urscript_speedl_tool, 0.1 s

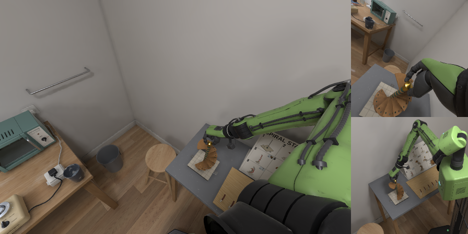R 179 617 412, -1 100 1, -73 -1 69, 4, tips 4 34 124, 26 61 125, 7 45 69, -11 42 62. Base. Head -29 46. Camera 859, 0 72 70, 100 0 0

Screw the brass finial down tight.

speedl(in_tool([0.000, 0.000, 0.000, 0.00, 0.00, 0.00]), a=5)
rq_move(255)
set_thumb([0.015, -0.001, 0.000])
set_index([-0.014, 0.000, 0.000])
set_middle([0.000, 0.000, 0.000])
set_ring([0.000, 0.000, 0.000])
set_base([0.000, 0.000, 0.00])
set_head([0.00, 0.00])
